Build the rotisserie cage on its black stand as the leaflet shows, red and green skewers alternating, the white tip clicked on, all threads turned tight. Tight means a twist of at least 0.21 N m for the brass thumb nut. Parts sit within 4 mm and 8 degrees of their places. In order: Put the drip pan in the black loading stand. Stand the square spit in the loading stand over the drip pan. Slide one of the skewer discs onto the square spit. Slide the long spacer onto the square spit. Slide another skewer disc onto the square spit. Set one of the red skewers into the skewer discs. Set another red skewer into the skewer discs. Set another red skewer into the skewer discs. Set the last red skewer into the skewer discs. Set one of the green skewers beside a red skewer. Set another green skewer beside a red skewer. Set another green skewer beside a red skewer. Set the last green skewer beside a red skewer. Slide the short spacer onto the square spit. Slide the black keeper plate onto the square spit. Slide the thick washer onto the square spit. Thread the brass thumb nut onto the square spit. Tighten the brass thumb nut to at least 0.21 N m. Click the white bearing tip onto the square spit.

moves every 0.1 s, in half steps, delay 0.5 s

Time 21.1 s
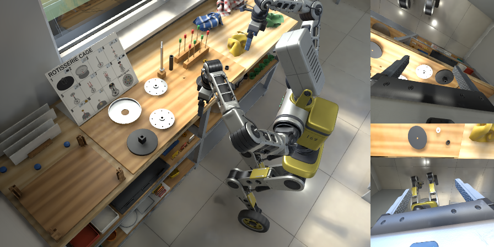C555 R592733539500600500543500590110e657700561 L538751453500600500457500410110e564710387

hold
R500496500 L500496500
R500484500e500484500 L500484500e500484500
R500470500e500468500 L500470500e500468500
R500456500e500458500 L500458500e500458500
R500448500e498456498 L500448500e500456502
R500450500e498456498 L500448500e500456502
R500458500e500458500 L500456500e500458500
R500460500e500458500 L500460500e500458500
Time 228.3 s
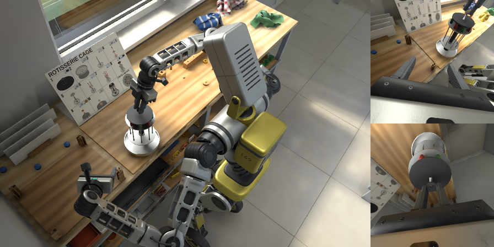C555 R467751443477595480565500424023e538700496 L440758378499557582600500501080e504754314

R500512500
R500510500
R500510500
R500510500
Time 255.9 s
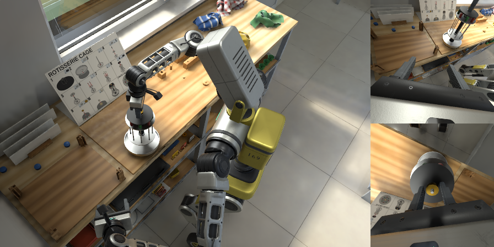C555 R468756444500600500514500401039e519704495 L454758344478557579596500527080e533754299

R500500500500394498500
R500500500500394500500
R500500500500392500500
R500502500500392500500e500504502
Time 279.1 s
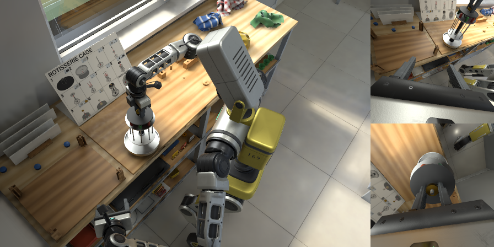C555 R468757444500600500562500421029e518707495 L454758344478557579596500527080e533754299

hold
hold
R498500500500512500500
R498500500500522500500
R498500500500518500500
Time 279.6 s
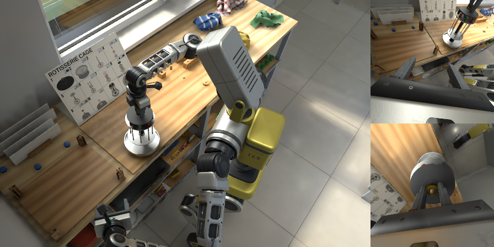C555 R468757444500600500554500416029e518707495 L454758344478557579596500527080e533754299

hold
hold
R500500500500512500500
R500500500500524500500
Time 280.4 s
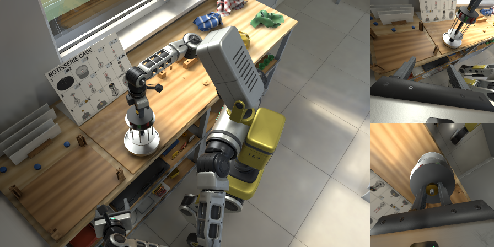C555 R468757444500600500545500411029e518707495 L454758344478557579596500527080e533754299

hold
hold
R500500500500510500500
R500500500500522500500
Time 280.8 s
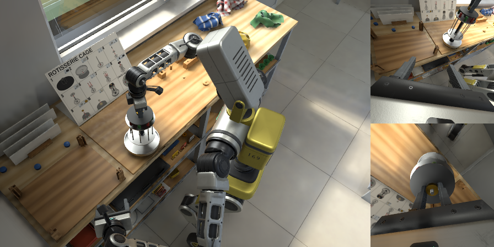C555 R468757444500600500527500404028e518706495 L454758344478557579596500527080e533754299

R500500500500526500500
R500500502500524500500
R500500502500516500500
hold
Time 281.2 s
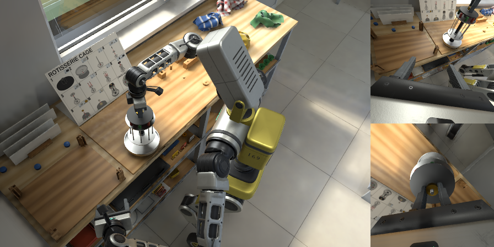C555 R468757444500600500526500403027e518706495 L454758344478557579596500527080e533754299

hold
R500500500502514500500
R500500500502526500500
R500500500500528500500
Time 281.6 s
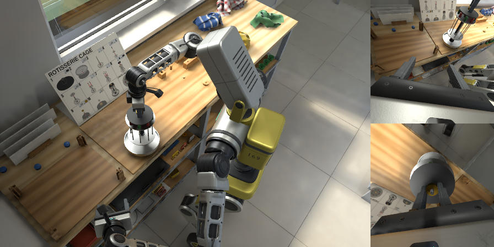C555 R468757444500600500511500401027e518706495 L454758344478557579596500527080e533754299

R500500500500526500500
R500500500500518500500
hold
hold
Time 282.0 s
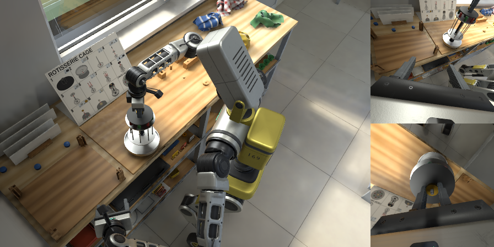C555 R468757444500600500506500400027e518705495 L454758344478557579596500527080e533754299

R500500500500514500500
R500500500500526502500
R500500500500530502500
R500500500500528500500
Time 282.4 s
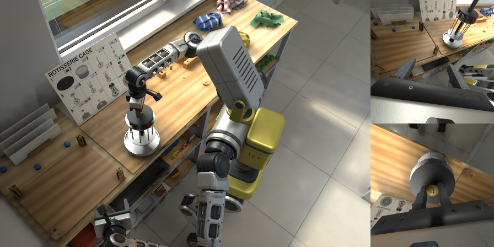C555 R468757444501600500490500400027e518705495 L454758344478557579596500527080e533754299

hold
R498500500500510500500
hold
hold
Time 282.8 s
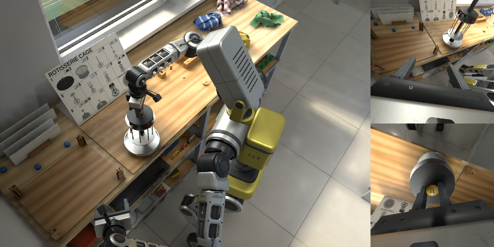C555 R468757444500600500482500402027e519705495 L454758344478557579596500527080e533754299

R500500502500496500500
R500500502500490500500
R500500500500486500500
R500500500500484500500
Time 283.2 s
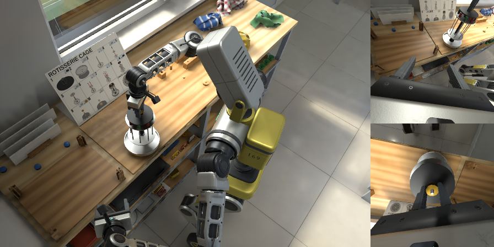C555 R468758444500600500472500404028e519704495 L454758344478557579596500527080e533754299

R500500500500488500500
hold
hold
R500500500502496500500
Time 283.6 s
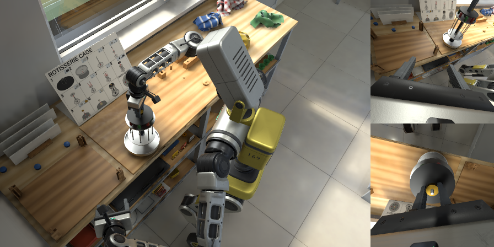C555 R468758444500600500476500403027e519704495 L454758344478557579596500527080e533754299

R500500500502494500500
R500500500500492500500
R500500502500492500500
hold
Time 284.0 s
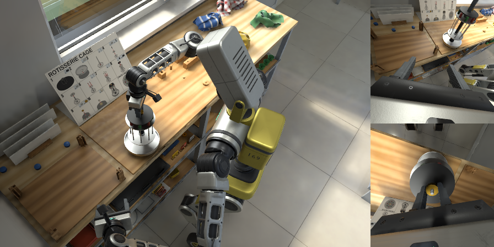C555 R468758444500600500483500401027e519705495 L454758344478557579596500527080e533754299

R500500500
hold
hold
R500500500500498500513
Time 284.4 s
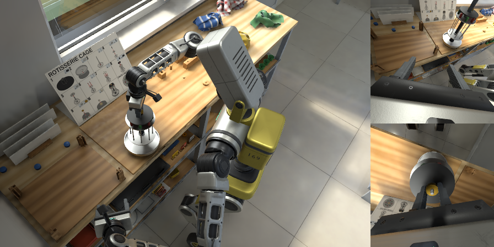C555 R468758444500600500487500401027e519705495 L454758344478557579596500527080e533754299

hold
hold
hold
R500488500
R500464500
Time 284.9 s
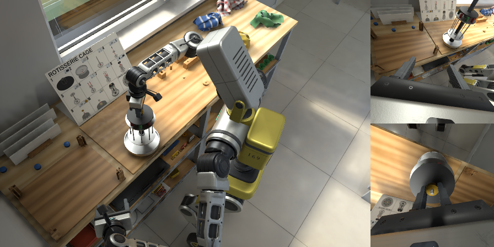C555 R468757444500600500489500401036e519705495 L454758344478557579596500527080e533754299

R504454518500498500496
R508462547502490500500
R510482578500484500500
R513506595500480500500
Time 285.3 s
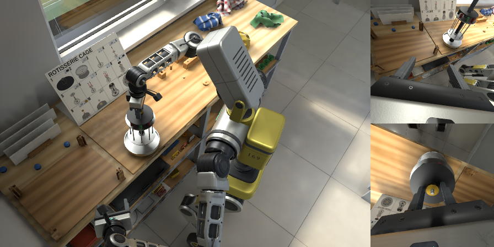C555 R468757444500600500489500401040e519705495 L454758344478557579596500527080e533754299

R515522603500478498500
R515526603500478498500
R514526601500478500500
R516526601500478500500
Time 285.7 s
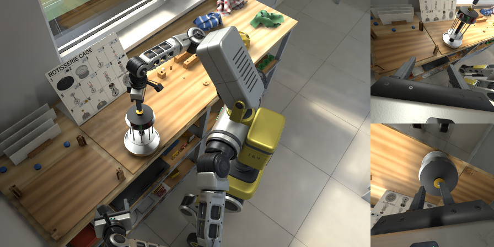C555 R469749450500600501494501400036e521702498 L454758344478557579596500527080e533754299

R515526603500478500500e546516554
R515526603502478500500
R515524603502478500500
R515526603500478500500
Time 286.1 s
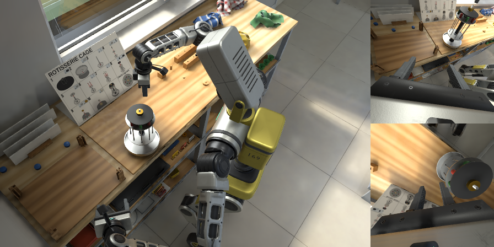C555 R472754475500600500512500401036e531706517 L454758344478557579596500527080e533754299

R515526603500478500500
R515526603500478500500
R514526601500478500500
R514530601500478500500
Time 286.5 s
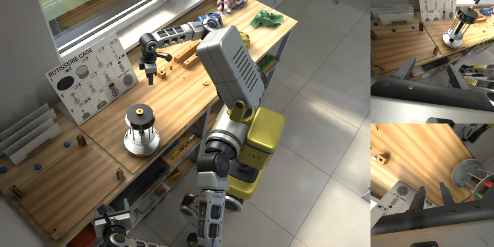C555 R475759495500600500527500404036e539709526 L454758344478557579596500527080e533753299

R514536599502478500500
R514540597502476500500
R513546593500476500500
R512554591500478500500
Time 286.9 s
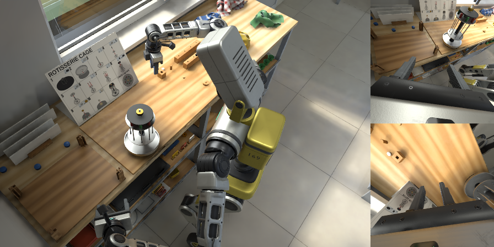C555 R479765518500600500543500410036e548714533 L454758344478557579596500527080e533754299

R512560589500478502500
R511562584500478502500
R512564579502478500500
R510564578502478500500
